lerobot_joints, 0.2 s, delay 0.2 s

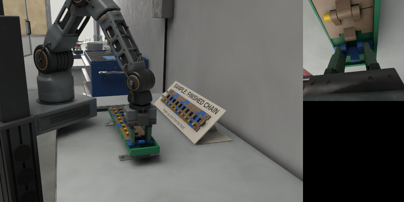R joints 87 35 111 0 34 37, 80 -427 75, 0 0 -100, 82 -57 0, 42. Torso joints 584. Base. Camera -567 -982 459, 75 59 -29, 62 -78 2
{"j1.pos": 87.3, "j2.pos": 35.2, "j3.pos": 110.9, "j4.pos": 0.1, "j5.pos": 34.0, "j6.pos": 37.1, "grip.pos": 44, "t1.pos": 583.7, "forward.pos": 0.0, "left.pos": 0.0, "turn_left.pos": 0.0}

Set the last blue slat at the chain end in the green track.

{"j1.pos": 86.2, "j2.pos": 35.3, "j3.pos": 112.5, "j4.pos": 0.1, "j5.pos": 32.4, "j6.pos": 38.2, "grip.pos": 34, "t1.pos": 583.7, "forward.pos": 0.0, "left.pos": 0.0, "turn_left.pos": 0.0}
